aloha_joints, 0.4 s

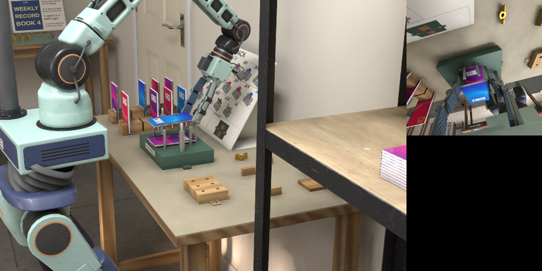R joints -7 44 3 86 7 78 14, 449 107 126, -50 6 -87, -13 -99 0, 78. Torso joints 361. Camera -421 -1491 662, 47 82 -32, 87 -49 0
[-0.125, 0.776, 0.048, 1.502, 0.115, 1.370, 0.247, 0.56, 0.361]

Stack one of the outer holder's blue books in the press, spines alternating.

[-0.128, 0.789, 0.048, 1.519, 0.109, 1.324, 0.238, 0.52, 0.361]
